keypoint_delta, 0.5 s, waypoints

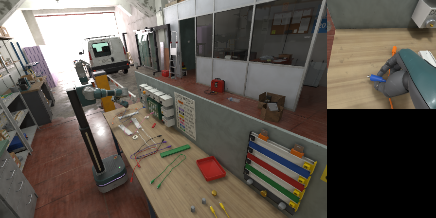R -598 857 1950, -5 89 45, 100 5 1, 3, tips 15 34 125, 16 59 126, 7 44 66, -10 42 59, -21 41 53. Base. Camera 1763, -5 44 90, 99 11 0

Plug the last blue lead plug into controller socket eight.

R517418458489489513480493510t502513495i501486495m500501498r500501499l500501498 B500500500
